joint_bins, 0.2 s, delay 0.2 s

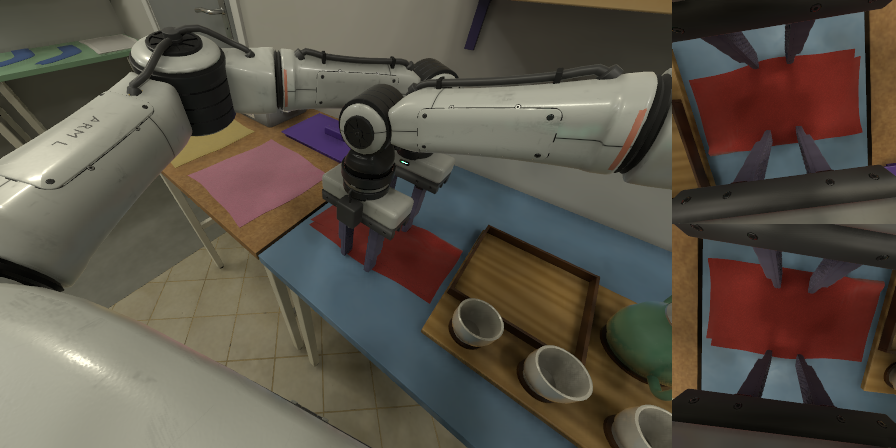R joints 106 -8 -106 77 110 -76 98, 412 107 797, 0 0 -100, -31 -95 0, 44. L joints 98 15 -101 72 101 -84 -142, 536 68 796, 0 1 -100, 30 95 1, 44. Torso joints 218. Base. Camera 142 32 1186, 62 27 -74, 41 -91 0

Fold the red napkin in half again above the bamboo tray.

128 128 128 127 128 127 127 87 128 128 128 127 128 128 127 88 128 128 128 128
